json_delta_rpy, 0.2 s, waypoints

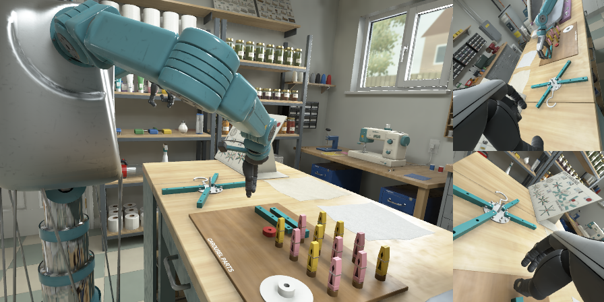R 426 -325 64, 2 3 -100, 73 69 3, 24, tips 15 27 124, 21 66 126, 4 66 125. L 382 172 276, 0 0 -100, -49 87 0, 36, tips 15 -12 112, 15 -82 113, 6 -44 74. Base. Camera -95 -855 316, 62 76 -19, 78 -62 5

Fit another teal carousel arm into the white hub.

{"right": {"position": {"x": 12.8, "y": -48.3, "z": -10.0}, "rotation": {"roll": -0.9, "pitch": 0.5, "yaw": -32.1}, "grip": 0.26, "thumb": {"thumb_x": 0.1, "thumb_y": -0.2, "thumb_z": 0.0}, "index": {"index_x": -0.1, "index_y": 0.5, "index_z": 0.2}, "middle": {"middle_x": 0.1, "middle_y": 0.2, "middle_z": 0.0}}, "left": {"position": {"x": -0.5, "y": -0.2, "z": -0.7}, "rotation": {"roll": -0.3, "pitch": 0.0, "yaw": 0.2}, "thumb": {"thumb_x": -0.3, "thumb_y": 0.4, "thumb_z": 0.5}, "index": {"index_x": -0.3, "index_y": -0.1, "index_z": 0.3}, "middle": {"middle_x": 0.0, "middle_y": 0.0, "middle_z": 0.4}}, "base": {"forward": -0.1, "left": 0.0, "turn_left": 0.0}}
